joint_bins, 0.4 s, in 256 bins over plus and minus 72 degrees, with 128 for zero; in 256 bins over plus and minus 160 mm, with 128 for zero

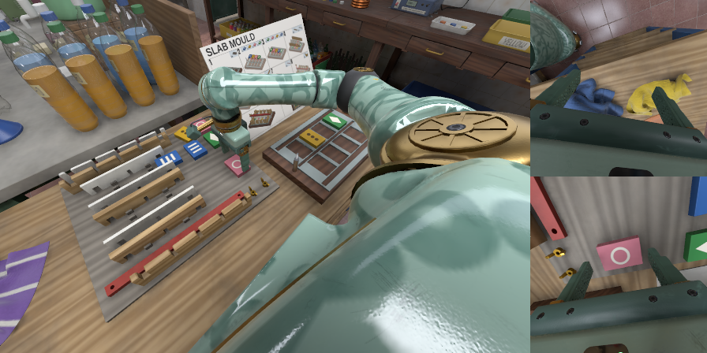R joints 69 56 -66 111 113 -117 6, 456 -279 879, -1 -1 -100, 99 -10 -1, 85. L joints 82 127 -73 117 135 -106 -10, 205 578 1012, 1 0 -100, 58 82 1, 110. Torso joints 287. Base. Head -48 54. Camera 136 -54 1312, 39 -44 -81, -74 -67 0

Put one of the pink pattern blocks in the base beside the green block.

124 129 130 127 123 132 123 197 128 128 128 128 128 128 128 255 128 128 128 128 128 128
